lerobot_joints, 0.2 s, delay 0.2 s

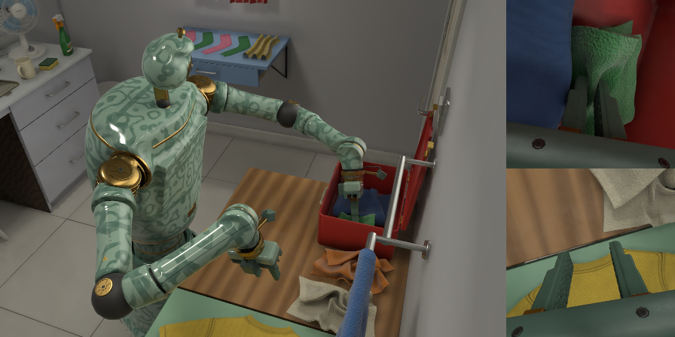R joints 80 63 -52 115 -128 109 -75, 511 -275 151, 21 25 -95, 98 -6 20, 39. L joints 83 26 -70 69 -115 74 17, 673 90 39, 23 -50 -83, -1 -86 52, 9. Torso joints 212. Base. Camera 752 -948 1026, -29 74 -61, 94 34 -4
{"right_j1.pos": 79.8, "right_j2.pos": 63.1, "right_j3.pos": -52.3, "right_j4.pos": 115.0, "right_j5.pos": -127.9, "right_j6.pos": 109.4, "right_j7.pos": -75.0, "right_grip.pos": 36, "left_j1.pos": 82.9, "left_j2.pos": 26.1, "left_j3.pos": -70.1, "left_j4.pos": 68.6, "left_j5.pos": -115.4, "left_j6.pos": 73.5, "left_j7.pos": 17.4, "left_grip.pos": 8, "t1.pos": 211.5, "forward.pos": 0.0, "left.pos": 0.0, "turn_left.pos": 0.0}

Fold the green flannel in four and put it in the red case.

{"right_j1.pos": 79.8, "right_j2.pos": 63.0, "right_j3.pos": -52.3, "right_j4.pos": 115.0, "right_j5.pos": -128.0, "right_j6.pos": 109.4, "right_j7.pos": -75.1, "right_grip.pos": 36, "left_j1.pos": 81.8, "left_j2.pos": 26.4, "left_j3.pos": -69.5, "left_j4.pos": 68.1, "left_j5.pos": -114.5, "left_j6.pos": 72.7, "left_j7.pos": 16.3, "left_grip.pos": 5, "t1.pos": 211.4, "forward.pos": 0.1, "left.pos": 0.0, "turn_left.pos": 0.0}
